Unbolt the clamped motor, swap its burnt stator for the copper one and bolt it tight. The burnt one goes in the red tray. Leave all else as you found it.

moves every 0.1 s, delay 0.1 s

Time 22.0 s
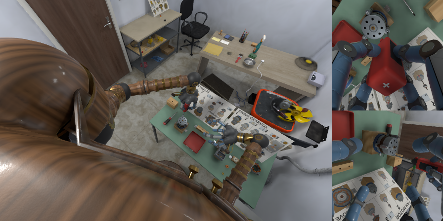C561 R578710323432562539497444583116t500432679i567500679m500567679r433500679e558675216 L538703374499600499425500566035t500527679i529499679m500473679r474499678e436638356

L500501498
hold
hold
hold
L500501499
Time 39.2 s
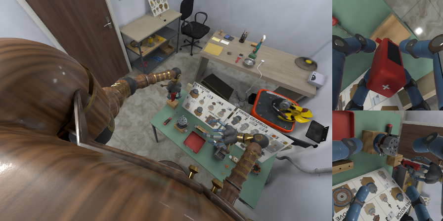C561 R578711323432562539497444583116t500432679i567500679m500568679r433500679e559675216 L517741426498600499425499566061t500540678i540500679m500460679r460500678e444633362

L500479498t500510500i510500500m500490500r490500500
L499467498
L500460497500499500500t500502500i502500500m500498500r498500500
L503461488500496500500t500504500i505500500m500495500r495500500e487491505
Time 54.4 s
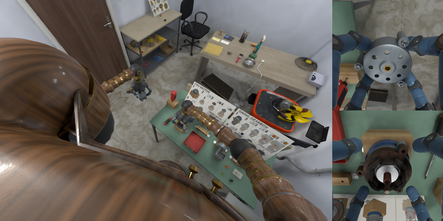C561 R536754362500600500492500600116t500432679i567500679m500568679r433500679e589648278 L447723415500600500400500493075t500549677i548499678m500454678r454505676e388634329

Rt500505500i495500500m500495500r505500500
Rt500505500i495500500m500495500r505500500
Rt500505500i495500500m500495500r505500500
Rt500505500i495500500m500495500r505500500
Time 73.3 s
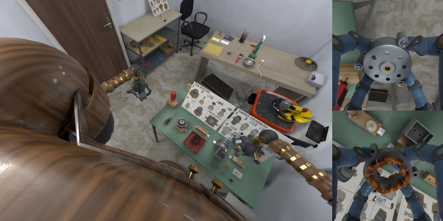C561 R632731301500600500436500577075t500452677i548500678m499547678r453496677e655617206 L446723415500600500400500493075t500548677i548498678m499454678r454505676e387634330

R453498527501494500500e492512538
R454498527501495500500e490512539
R454498527500495501500 Li469502488m501530488r518487494
R455497528500494500500
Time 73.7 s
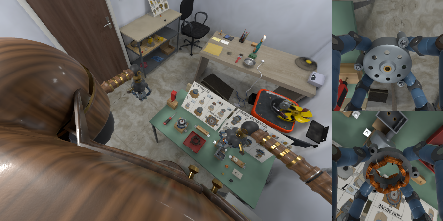C561 R612731313500600500430500571075t500452677i548500678m499547678r453496677e651623221 L446723415500600500400500493075t500548677i548498678m499454678r454505676e387634330

R455498527501494500500
R454498527501494500500 Li470502489
R454498527501494500500i470499489m502471489r523506492e481509543
R454497527501494500500e479507544
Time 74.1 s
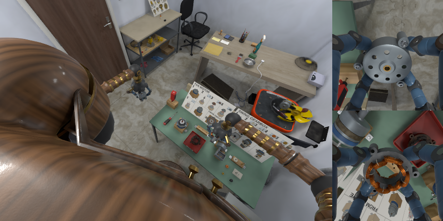C561 R589731328500600500423500563075t500452677i548500678m499547678r453496677e643629243 L446723415500600500400500493075t500548677i548499679m500454678r454504676e387634330

R455497527501494501500e477506542 Lt501489496i469501487m499530487
R455497527501494501500e474506541
R455498527501495500500e472505541
R455498526501495500500e470504541
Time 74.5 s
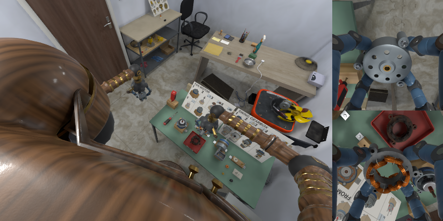C561 R572731339500600500418500557075t500452677i548500679m500547678r454497677e635631256 L446723415500600500400500493075t500548677i548499678m500454678r454504676e387634330

R455497527501494500500e468502540
R455497527501494500500e466500539
R455497527501494501500e464498538
R458498526502494501500i469500488r522505492e465497535
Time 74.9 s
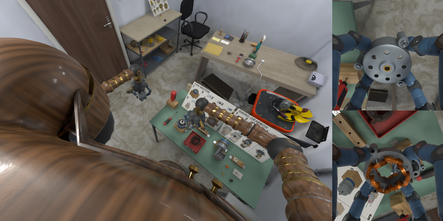C561 R552731351500600500413500550075t500452677i548500679m500547678r454497677e621632274 L446723415500600500400500493075t500548677i548499678m500454678r454504676e387634329

R462499523502495500500
R472506516501497500500
R483515510501498500500 Lt501490497i469500488m499529488r517489494
R494521504
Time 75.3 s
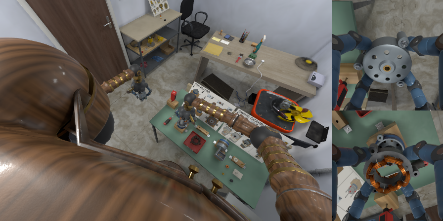C561 R537735361500600500410501544075t500452677i548500679m500547678r454497677e604632287 L447723414500600500400500493075t500548677i548498678m500454678r454504676e388634329

R500522500
R502520498
R502515498i469501487m500471488
R501507498
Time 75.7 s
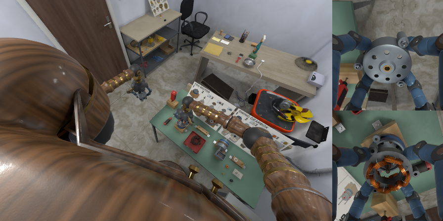C561 R536743362500600500410500543075t500452677i548500679m500547678r454497677e600635287 L447723414500600500400500493075t500548677i548498679m500454678r454504676e387634329

hold
hold
hold
hold
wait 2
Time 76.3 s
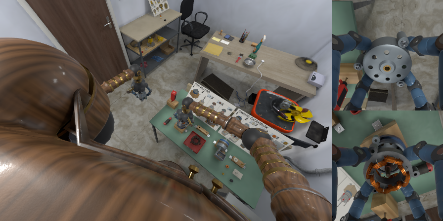C561 R536745361500600501410500543075t500452677i548500678m500547678r454497677e600636287 L447723414500600500400500493075t500548677i548498679m500454678r454504676e388634329

R501497497
Re499497504
hold
Lt501490497i468500487m499530487
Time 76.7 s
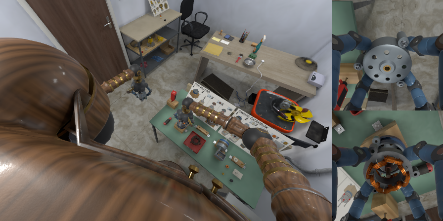C561 R536745361500600501410500543075t500452677i548500678m500547678r454497677e600635287 L446723414500600500400500493075t500548677i548498679m500454678r454504676e388634329

hold
R500498499500499501500
R500499499500497501500
R501501499500497501500
R500502498
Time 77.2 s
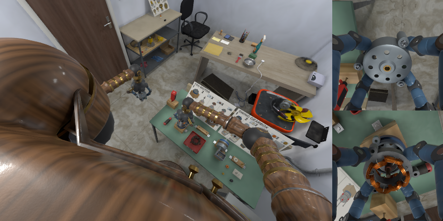C561 R536745361499600500409499542075t500452677i548500678m500547678r454497677e600635287 L446723414500600500400500493075t500548677i548498678m500454678r454504676e388634329

R500503498
R500503498
R501503499
R501502499
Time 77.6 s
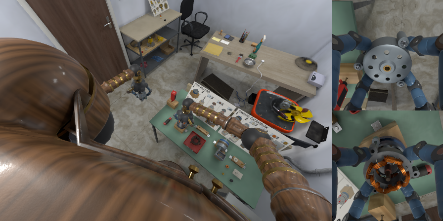C561 R536748361499600500409499540075t500452677i548500678m500547678r454497677e599636287 L446723414500600500400500493075t500548677i548498678m500454678r454504676e388634329

R500502498
R500503498
R501503498
R501503499
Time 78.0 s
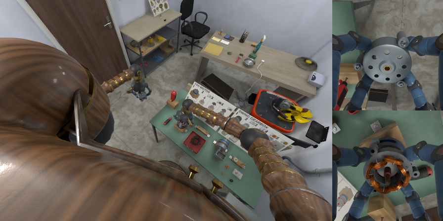C561 R536750361499600500409499540075t500452677i548500678m500547678r454497677e598637286 L446723414500600500400500493075t500548677i548498678m500454678r454504676e388634329

R500503499
R500503498
R500503498
R500503498
